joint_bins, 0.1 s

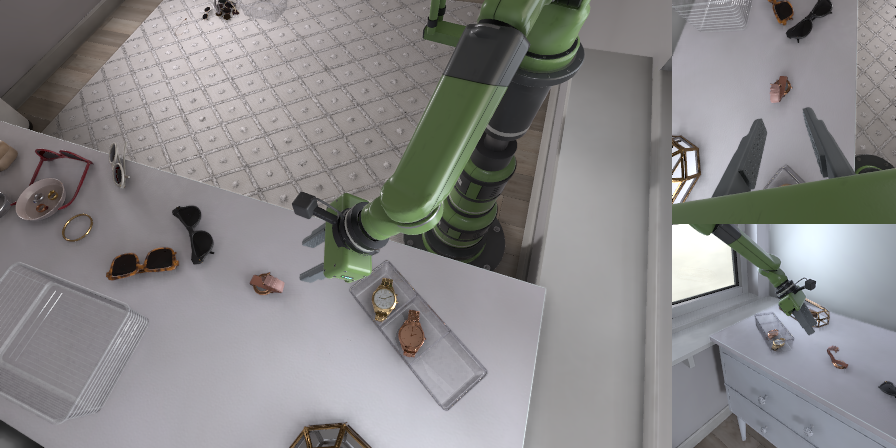R joints 5 56 70 -65 50 -101, 594 -179 124, 30 -56 -77, -88 -48 1, 48. Camera 714 12 644, -34 -31 -89, -50 86 -11

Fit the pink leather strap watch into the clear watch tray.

129 143 106 123 139 126 118
